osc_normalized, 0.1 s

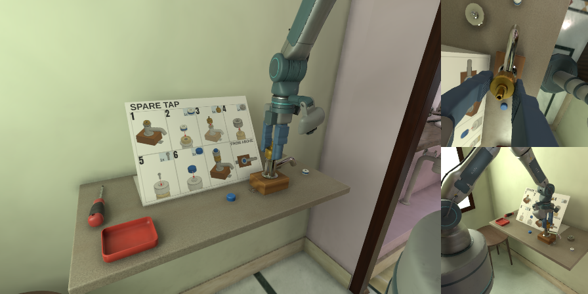R 563 -130 121, 0 2 -100, -99 10 0, 41. Base. Camera 98 324 381, 82 -46 -36, -48 -88 2

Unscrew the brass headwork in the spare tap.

[0.001, -0.021, 0.000, 0.003, 0.000, 0.264, 0.31, 0.000, 0.000, 0.000]
